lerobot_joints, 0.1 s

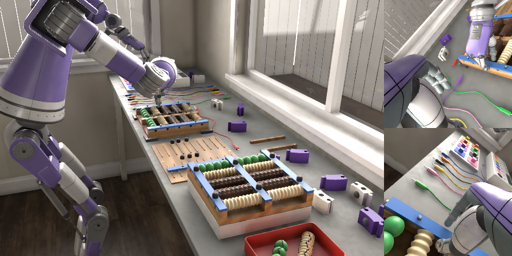R joints 70 3 -76 77 62 -55 -25, 405 186 52, 1 0 -100, 2 100 0, 14, tips 16 26 124, 15 66 126, 7 44 64, -10 42 56. L joints 58 107 -63 126 96 -25 -14, 350 358 196, 0 0 -100, -86 51 0, 61, tips 15 -9 124, 21 -85 125, 4 -85 125, -12 -85 122. Torso joints 467. Base. Camera 41 -1385 611, 29 87 -39, 95 -32 -1
{"right_j1.pos": 70.3, "right_j2.pos": 2.8, "right_j3.pos": -76.1, "right_j4.pos": 76.9, "right_j5.pos": 61.7, "right_j6.pos": -55.1, "right_j7.pos": -24.5, "right_grip.pos": 15, "right_thumb_x.pos": 15.6, "right_thumb_y.pos": 25.6, "right_thumb_z.pos": 124.4, "right_index_x.pos": 15.3, "right_index_y.pos": 65.6, "right_index_z.pos": 125.5, "right_middle_x.pos": 6.7, "right_middle_y.pos": 44.0, "right_middle_z.pos": 63.7, "right_ring_x.pos": -10.0, "right_ring_y.pos": 42.2, "right_ring_z.pos": 56.4, "left_j1.pos": 57.8, "left_j2.pos": 106.9, "left_j3.pos": -63.1, "left_j4.pos": 126.0, "left_j5.pos": 95.8, "left_j6.pos": -24.8, "left_j7.pos": -14.1, "left_grip.pos": 63, "left_thumb_x.pos": 15.3, "left_thumb_y.pos": -9.2, "left_thumb_z.pos": 124.1, "left_index_x.pos": 20.6, "left_index_y.pos": -84.7, "left_index_z.pos": 125.2, "left_middle_x.pos": 4.1, "left_middle_y.pos": -84.7, "left_middle_z.pos": 125.5, "left_ring_x.pos": -12.3, "left_ring_y.pos": -85.0, "left_ring_z.pos": 121.6, "t1.pos": 467.3, "forward.pos": 0.0, "left.pos": 0.0, "turn_left.pos": 0.0}

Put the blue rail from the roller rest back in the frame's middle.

{"right_j1.pos": 71.4, "right_j2.pos": 6.5, "right_j3.pos": -74.9, "right_j4.pos": 83.0, "right_j5.pos": 62.2, "right_j6.pos": -57.9, "right_j7.pos": -22.4, "right_grip.pos": 26, "right_thumb_x.pos": 15.6, "right_thumb_y.pos": 18.6, "right_thumb_z.pos": 124.4, "right_index_x.pos": 15.5, "right_index_y.pos": 75.1, "right_index_z.pos": 125.5, "right_middle_x.pos": 6.7, "right_middle_y.pos": 42.0, "right_middle_z.pos": 68.7, "right_ring_x.pos": -10.0, "right_ring_y.pos": 41.5, "right_ring_z.pos": 60.6, "left_j1.pos": 57.8, "left_j2.pos": 106.9, "left_j3.pos": -63.0, "left_j4.pos": 126.1, "left_j5.pos": 95.5, "left_j6.pos": -24.8, "left_j7.pos": -13.8, "left_grip.pos": 63, "left_thumb_x.pos": 15.3, "left_thumb_y.pos": -8.7, "left_thumb_z.pos": 124.1, "left_index_x.pos": 20.6, "left_index_y.pos": -85.0, "left_index_z.pos": 125.4, "left_middle_x.pos": 4.0, "left_middle_y.pos": -85.4, "left_middle_z.pos": 124.9, "left_ring_x.pos": -12.4, "left_ring_y.pos": -84.3, "left_ring_z.pos": 122.1, "t1.pos": 467.4, "forward.pos": 0.0, "left.pos": 0.0, "turn_left.pos": 0.0}
